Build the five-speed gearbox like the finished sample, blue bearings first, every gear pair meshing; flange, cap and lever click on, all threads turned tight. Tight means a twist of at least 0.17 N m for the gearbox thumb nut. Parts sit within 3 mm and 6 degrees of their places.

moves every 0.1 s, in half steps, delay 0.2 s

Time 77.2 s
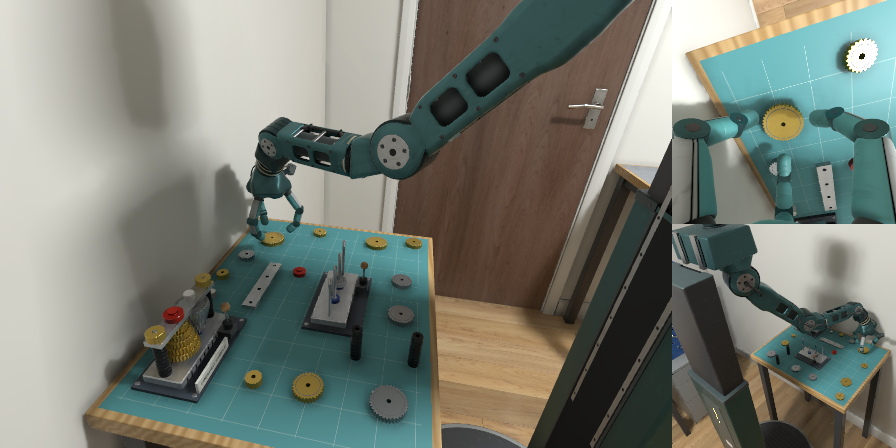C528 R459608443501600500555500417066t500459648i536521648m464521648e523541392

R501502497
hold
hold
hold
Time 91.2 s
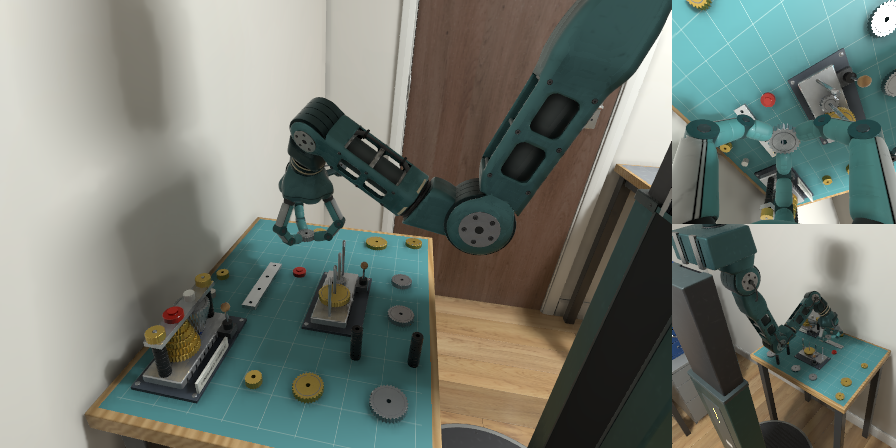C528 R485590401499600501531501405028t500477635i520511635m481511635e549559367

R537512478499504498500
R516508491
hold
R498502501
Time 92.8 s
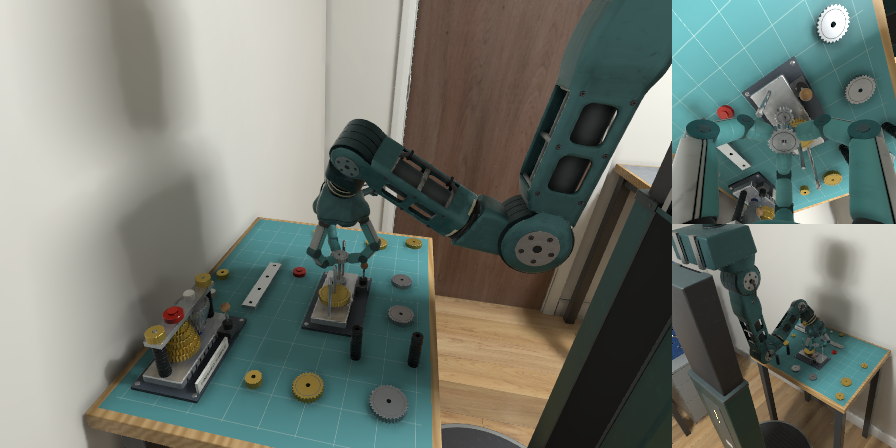C528 R499596393500600500527500404028t500477635i520511635m481511635e564562362

R500538500i490492493m509493494
R500526500i490492493m509493494
R500512500i490492493m509493494
Ri490492493m509493494
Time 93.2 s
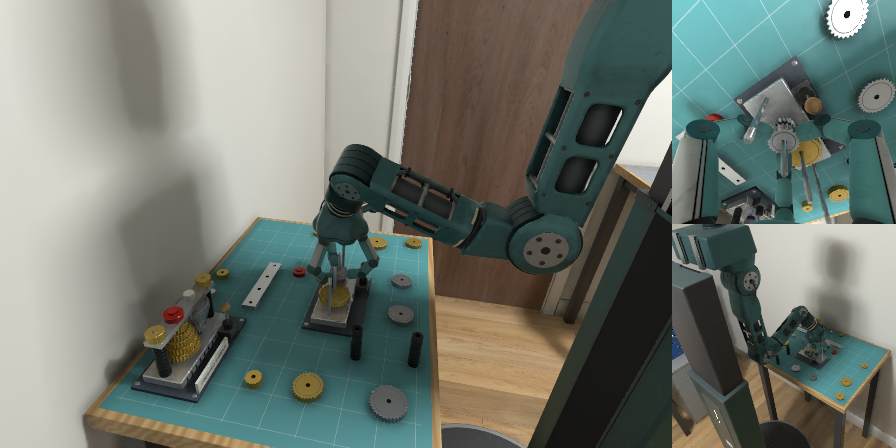C528 R499605393500600500527500404028t500477635i520511635m481511635e566562361

Ri490492493m509493494
Ri491492493m509493494
Rt500504498i495495497m505496497
R500496500t500501500i499499500m501500500
Rt500499500i501500500m499500500
R500496500t500498500i501501500m499501500
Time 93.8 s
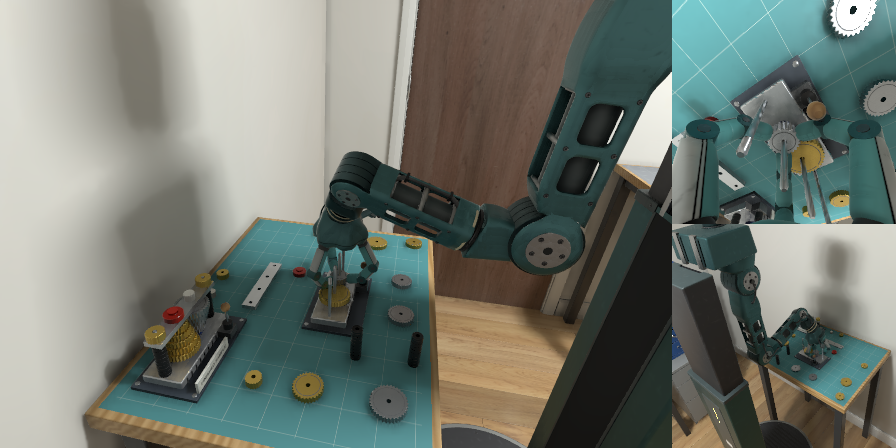C528 R499607393500600500527500404029t500477635i520511635m481511635e567562361

R500484500t500498499i502501499m498501499
R500462500t500497499i502501499
R500436500t500493501i507504501m493504501
R500410500t500490507i511506509m488507509
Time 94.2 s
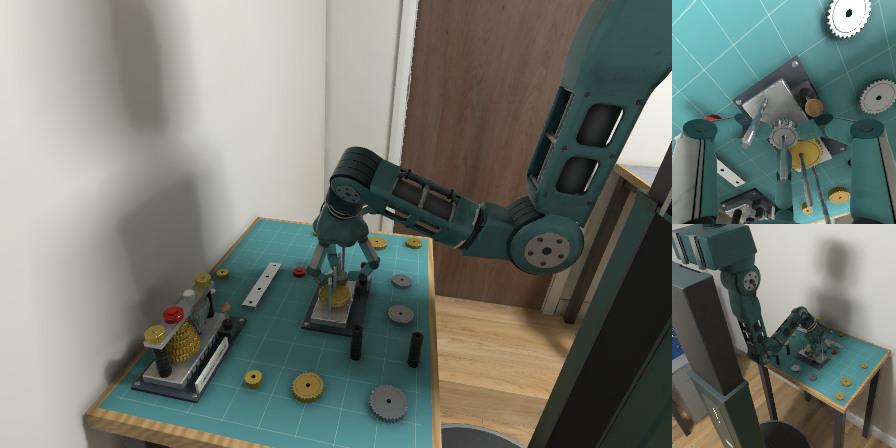C528 R499605393500600500527500404033t500475636i521512636m480512636e566562361

R506408515t500490509
R520432544500498500500
R534466572
R543494593499498498500
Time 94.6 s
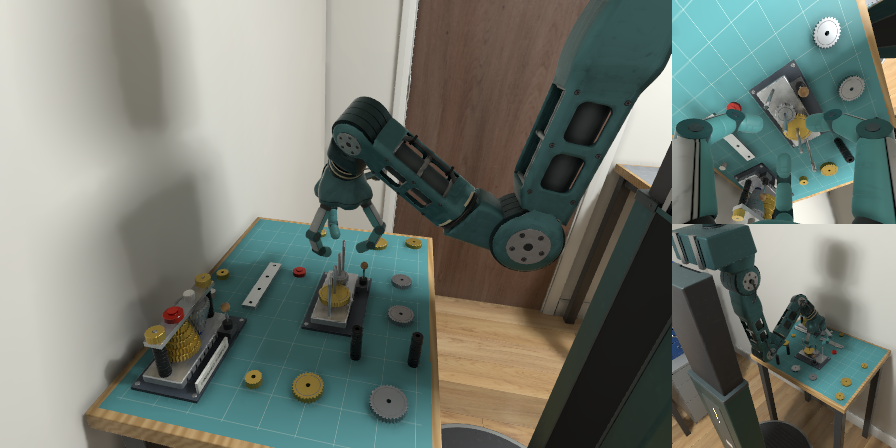C528 R500586395499600500528501404057t500464643i532518643m468518643e561561363

R547516599499498498500
R547532598
R544546592502498499500t500499500
R540556587502496499500
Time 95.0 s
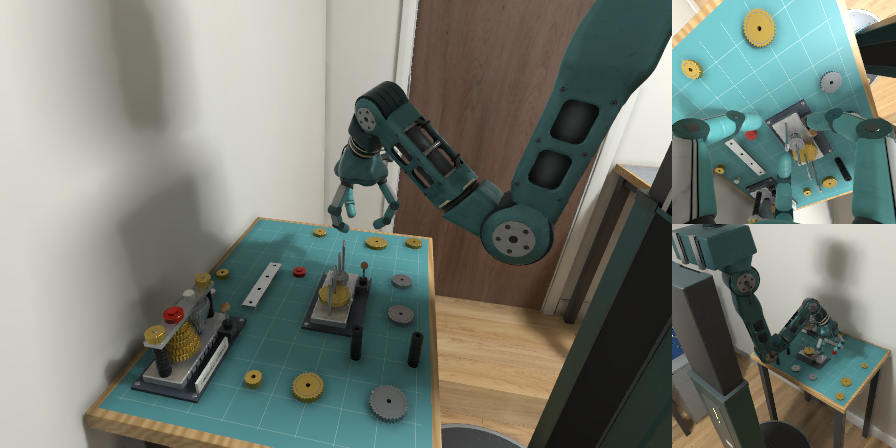C528 R509586415500600499529499404059t500463645i533519644m467519644e561561366

R539564584
R538566582503498501500
R533564569503498501500
R519558542
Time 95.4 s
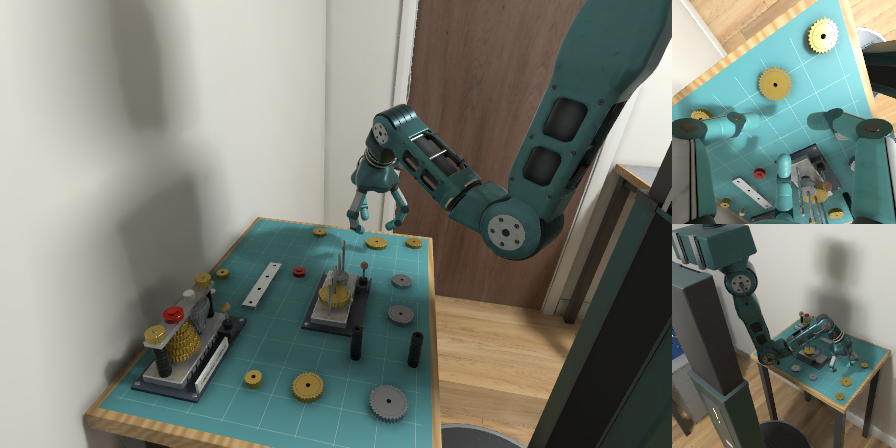C528 R518598433500600499531499405060t500462645i533519644m467519644e563561368

R508544518
R502524504
hold
hold
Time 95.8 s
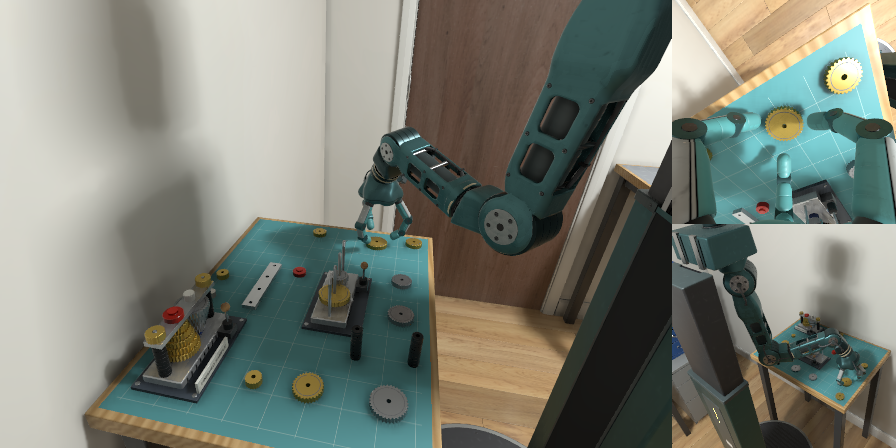C528 R522609441500600500532500405060t500462645i533519644m467519644e563561371

R500500500
R500504500
R500514500
R500520500
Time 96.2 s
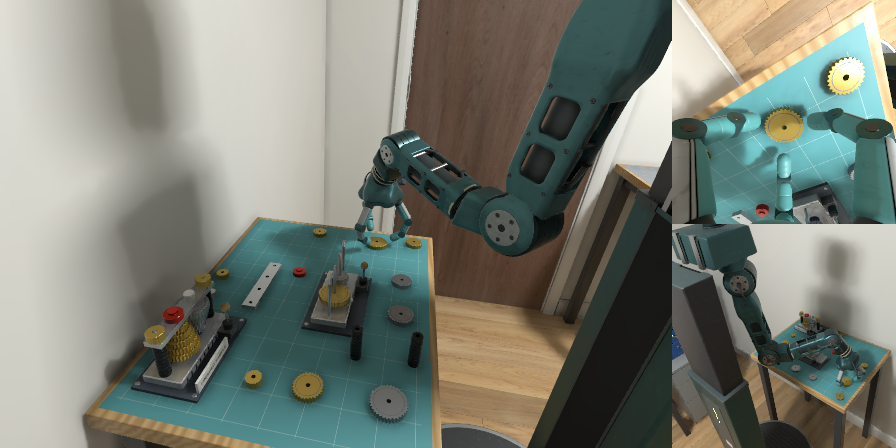C528 R522609441500600500532500405060t500462645i533519644m467519644e564561370

R500520500
R500516500
R500512500
R500508500
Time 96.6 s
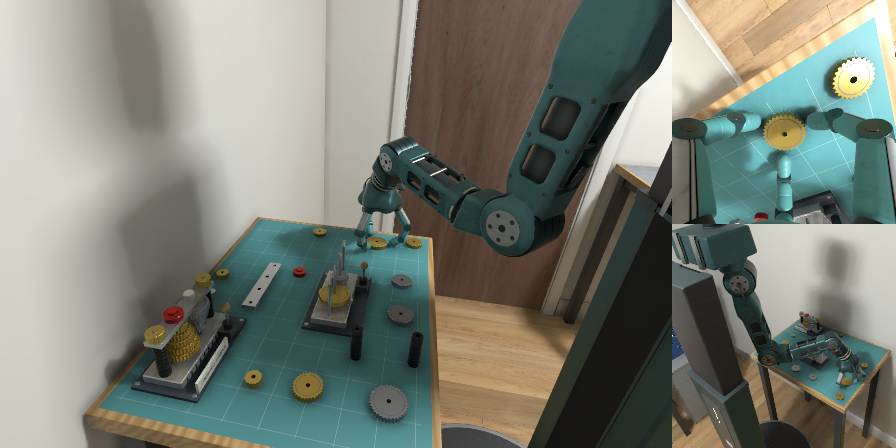C528 R522613441500600500532500405060t500462645i533519644m467519644e564561370

R501506497
hold
hold
R501510497t500503496i496498493m504498493
R501512497t500505493
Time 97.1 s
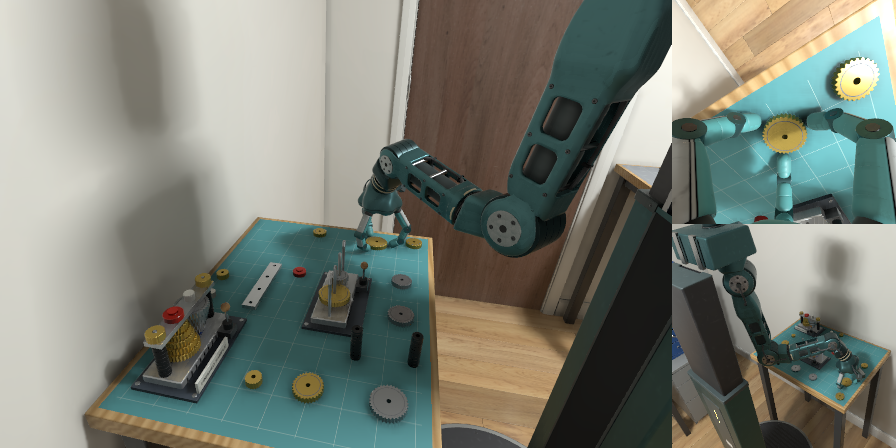C528 R522614441500600501532501405060t500462644i533519644m467519644e564561370

R501514497i496498494m504498494
R499512498i496498497m504498497
R500508500i496497499m504498499
R501508497t500502500i500500499m500500499
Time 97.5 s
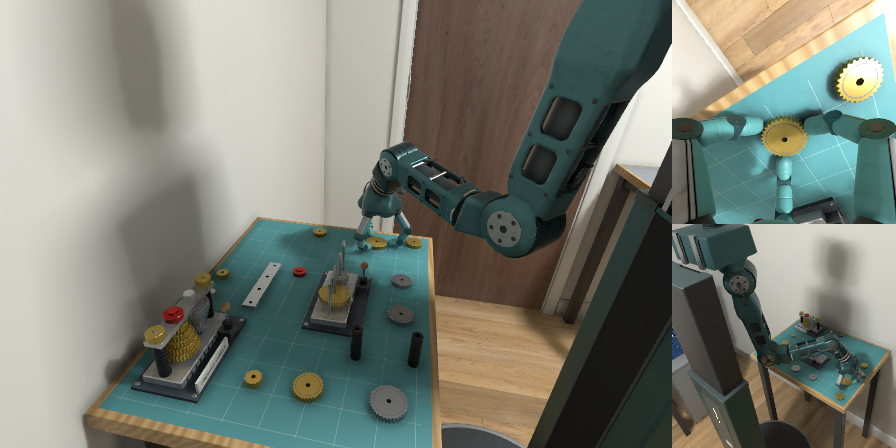C528 R522615441500600501532501405051t500466638i529517637m471517637e564561370

Rt500503500i501500500m499500500
Rt500504500
Rt500501501i497498499m503498499
Rt500506499i490494496m510494496
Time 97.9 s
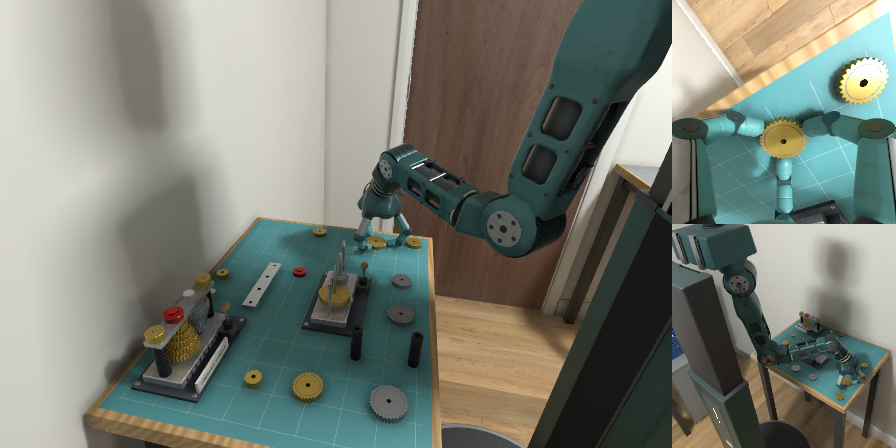C528 R522616442500600501532501405048t500467637i527516636m473516636e564561370

Rt500510497i485491492m515491492
Rt500512496i484491491m516491491
R501500497
R500480496497498499500i486492492
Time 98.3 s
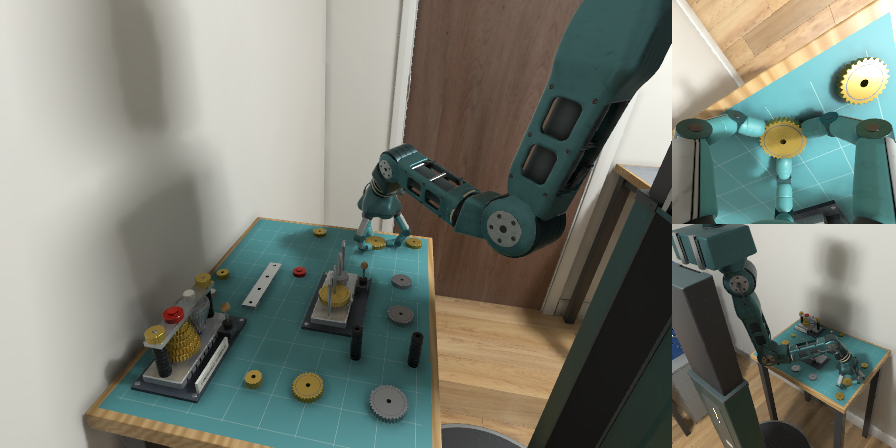C528 R521616442500600501532501405044t500469637i525515636m474515636e564561370

R498456490
R489432474500496500500
R481422454500494500500
R472428436500492500500
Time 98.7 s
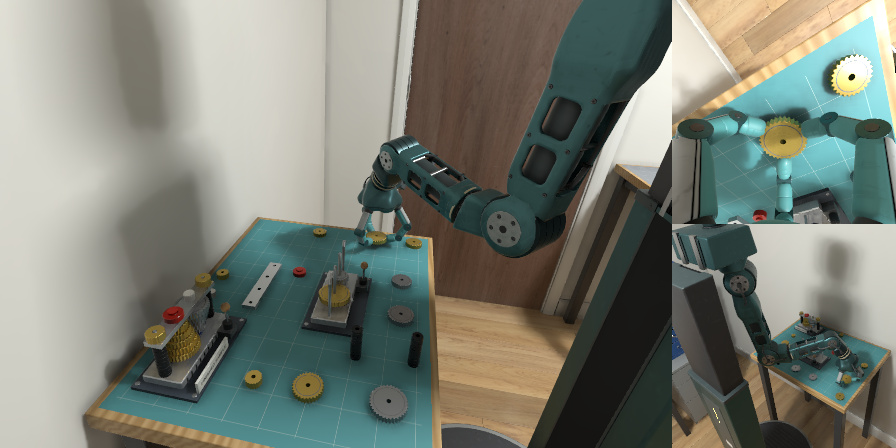C528 R521610440500600500533500406044t500469637i525515635m474515636e564561369

R466438423500492500500
R466446417497494499500
R463450416497494499500
R462458412498492501500
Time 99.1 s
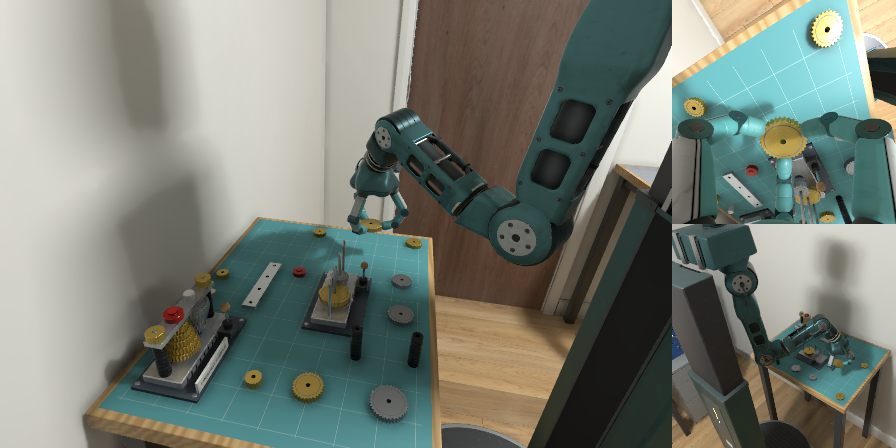C528 R515596426500600501538501407044t500469637i525515635m474515636e565562366

R460470408500492500500
R460482404500494500500
R458492403498494501500
R459500405498494501500
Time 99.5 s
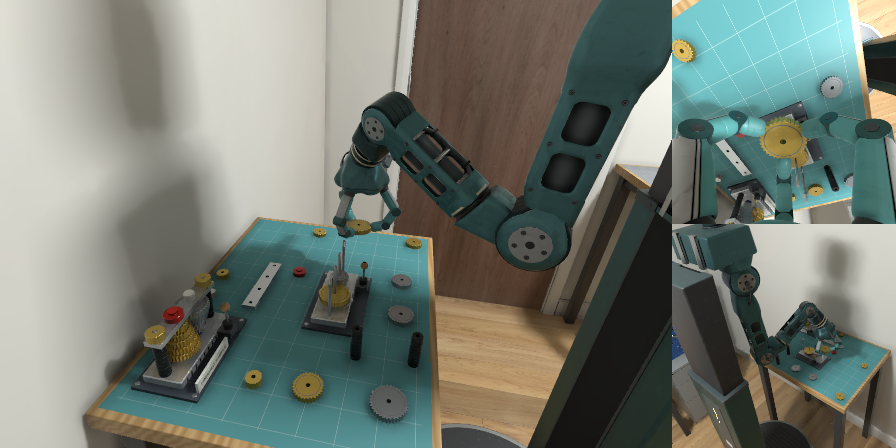C528 R507588407500600501543501410044t500469637i525515635m474515636e566562363

R461506410497494499500
R471510430497494499500t500511494m515492492
R480510452498496501500
R490506476
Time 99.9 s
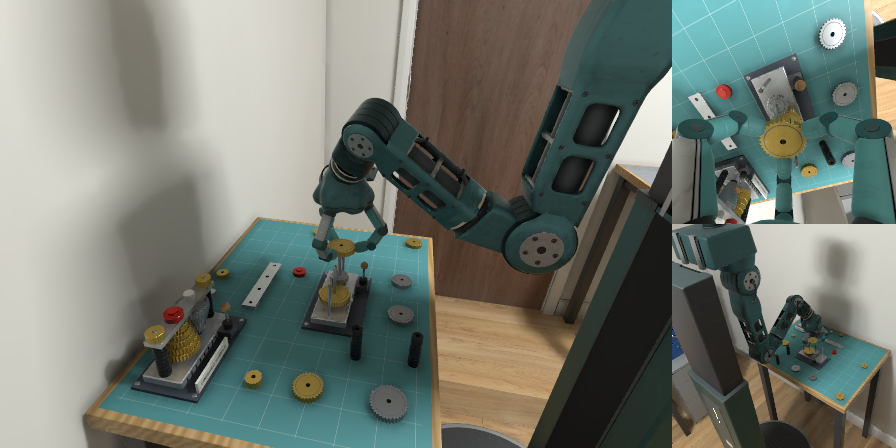C528 R499588387501600500547500412044t500469637i525515635m474515636e564562362

hold
hold
hold
R500506500
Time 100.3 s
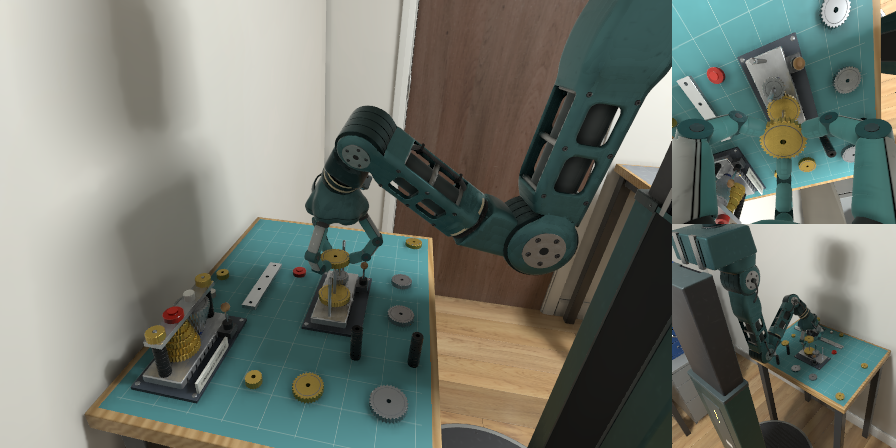C528 R497589382500600500548500412044t500469637i525515635m474515636e564562361

R500514500
R500516500
R500512500
R500510500
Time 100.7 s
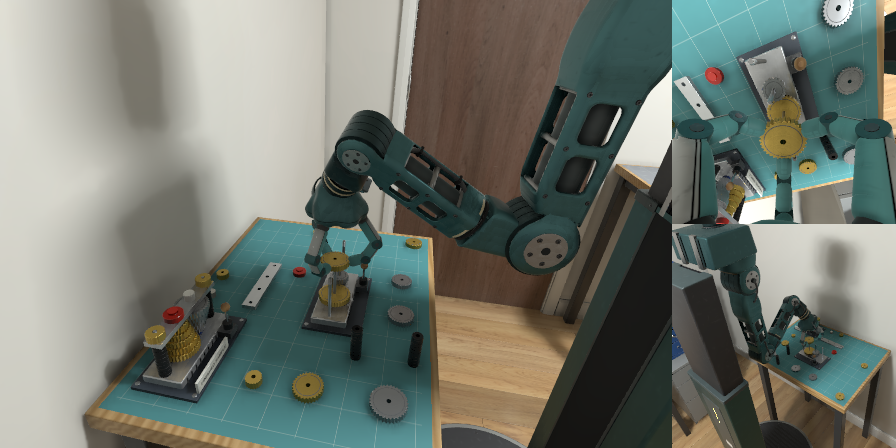C528 R497591383500600500548500412044t500469637i525515635m474515636e565562361

R500512500
R500522500
R500532500
R500540500t500512494i486493493
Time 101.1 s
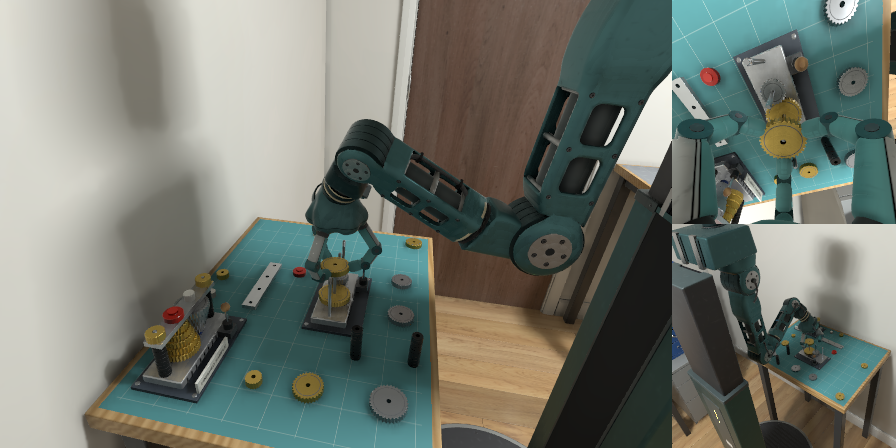C528 R497594383500600500548500412044t500469637i525515635m474515636e566562361

R500544500
R500538500
R500530500
R500516500
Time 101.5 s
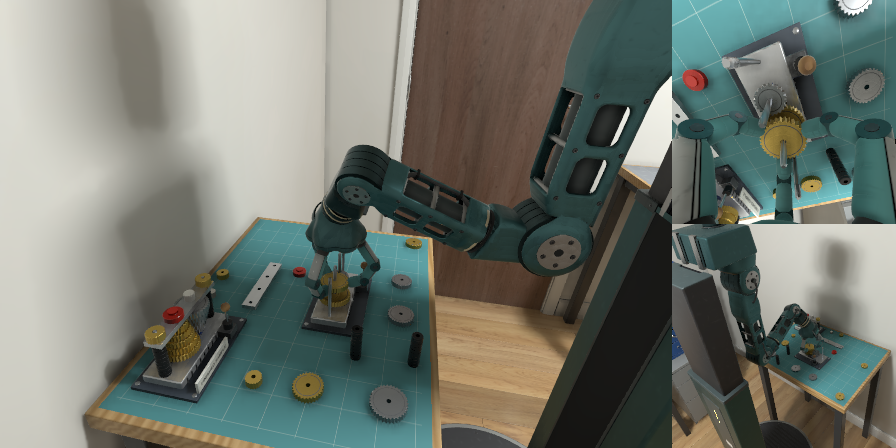C528 R497603383500600500548500412044t500469637i525515636m474515636e568562361

hold
R500500500
hold
Rt500509495i489495495m511494494
R500496500t500503499i496498499m504498499
R500492500t500499500i500500501m500500501
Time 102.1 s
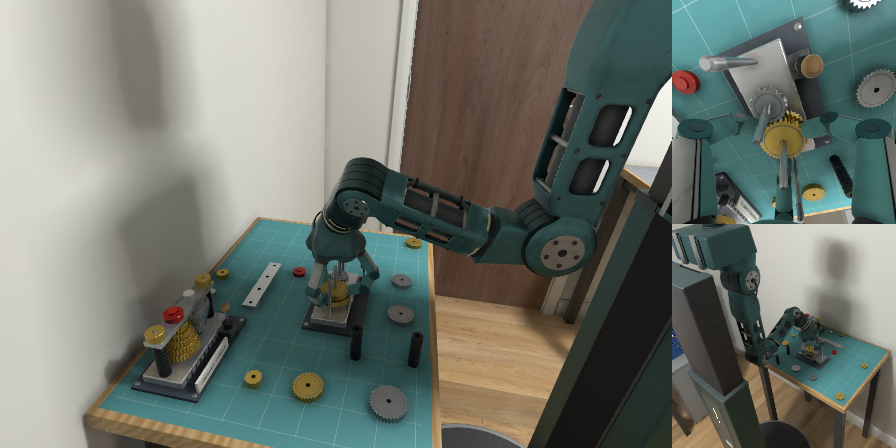C528 R497606383500600500548500412044t500469637i525515636m474515636e570562360

R500492500t500499500i501500500m499500500
R500490500t500498500i501501499m499501500
R500474500t500498501i502501501m498501501
R503454501t500497503i503502504m497502504
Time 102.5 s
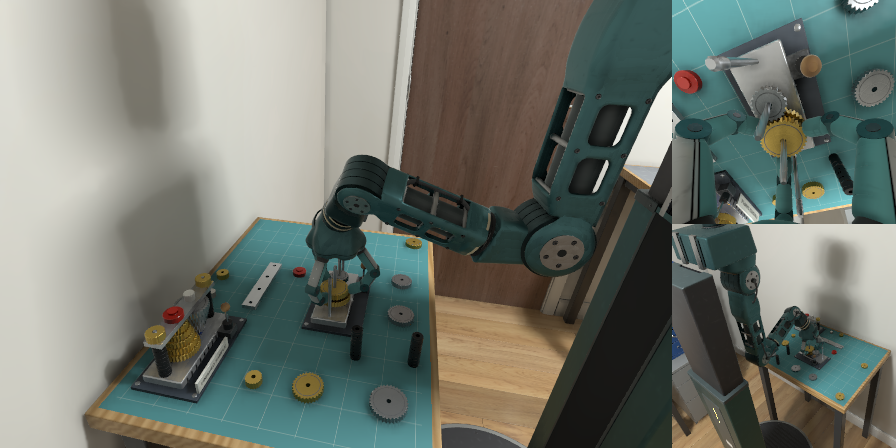C528 R497605383500600500548500412047t500467637i527516637m473516637e569562360

R503436501500510500500t500498502i503502504
R506426504500520500500
R521434513499528498500
R541450526499532498500t500501500
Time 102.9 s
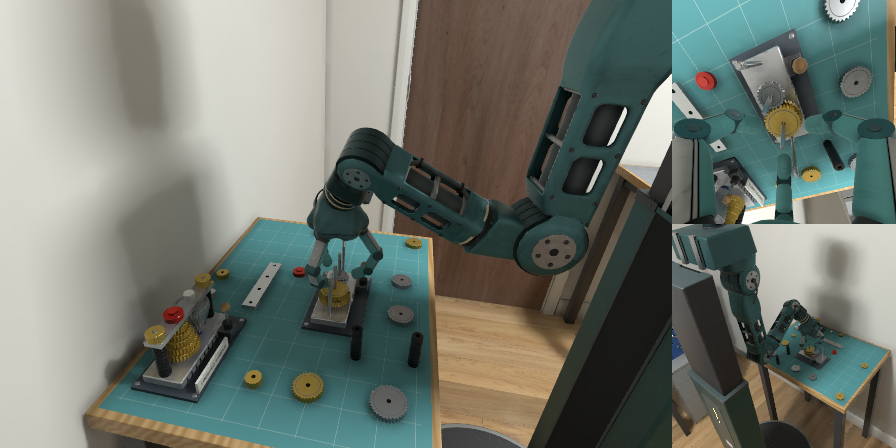C528 R497594383499600500543500410054t500465640i530517640m470518640e567562361

R558474537499534498500
R566498540502536499500
R569512541502536499500t500499501
R567516542500534500500
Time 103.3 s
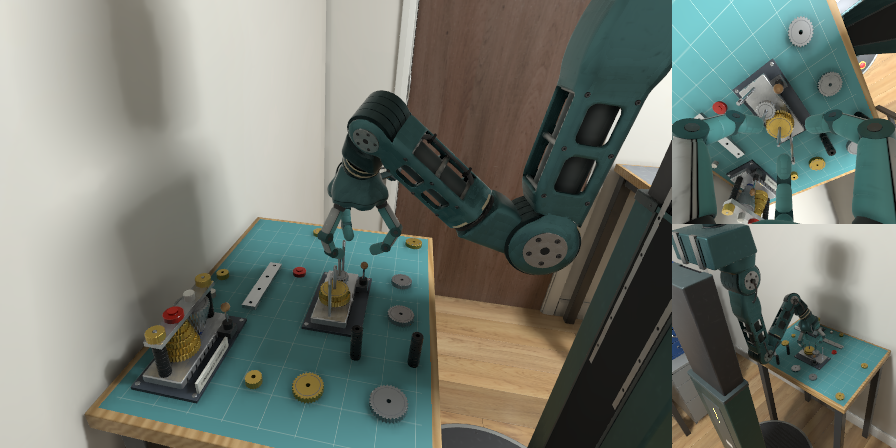C528 R507586389500600499521500402054t500466640i530517640m469518641e565562361

R567520542499534498500
R564526541501534497500
R558538537502534499500
R550550531502534499500
